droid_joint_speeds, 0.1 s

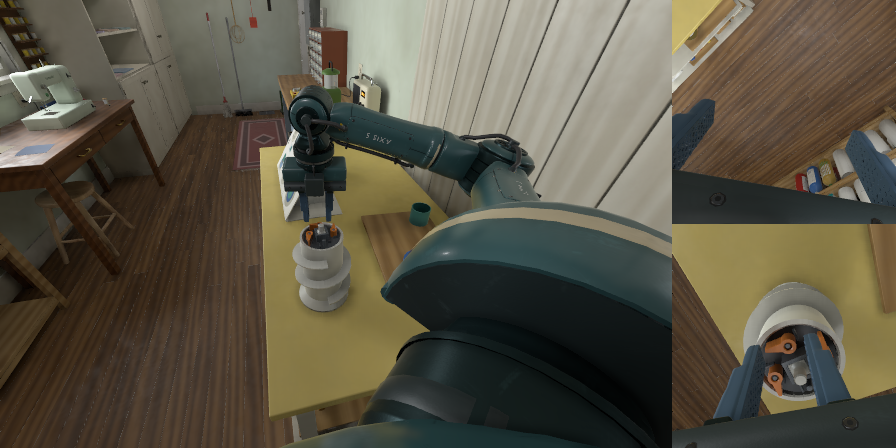R joints 63 74 -50 111 -96 105 81, 406 -388 1014, 4 -5 -100, -75 -67 0, 34. L joints 156 8 -130 64 -24 105 -140, 409 81 1344, 0 0 -100, 0 100 0, 110. Torso joints 403. Base. Head -50 38. Camera 85 -66 1344, 51 -60 -62, -76 -64 0

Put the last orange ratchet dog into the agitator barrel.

[-0.12, 0.48, 0.09, 0.06, 0.27, -0.13, -0.09, 0.64, 0.00, 0.01, 0.00, 0.01, 0.00, 0.00, 0.00, 0.00, 0.000, 0.000, 0.000, 0.00, 0.00, 0.00]
